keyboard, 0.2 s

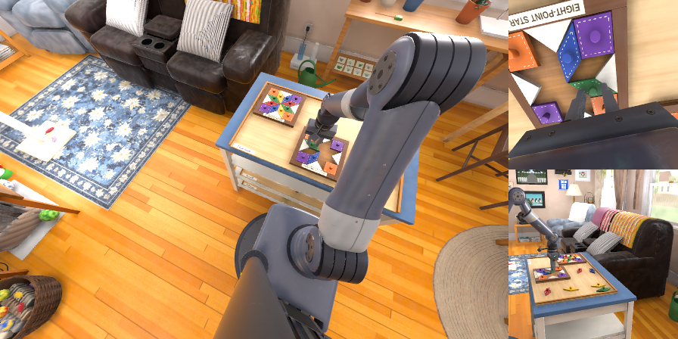R 268 653 424, 0 100 -1, -95 1 31, 31. Base. Head 25 66. Camera 693, 0 91 41, 100 0 0

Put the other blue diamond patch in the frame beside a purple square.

> d1 r13 w1
